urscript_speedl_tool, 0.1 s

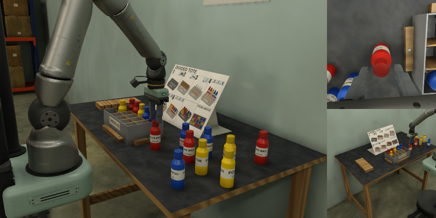R -25 352 1070, 0 100 0, -52 0 85, 42. Base. Camera 482, 0 28 96, 100 -1 0

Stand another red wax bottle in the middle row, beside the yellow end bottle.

speedl(in_tool([0.003, -0.003, 0.048, 0.00, 0.00, 0.00]), a=5)
rq_move(158)
set_base([0.000, 0.000, 0.00])
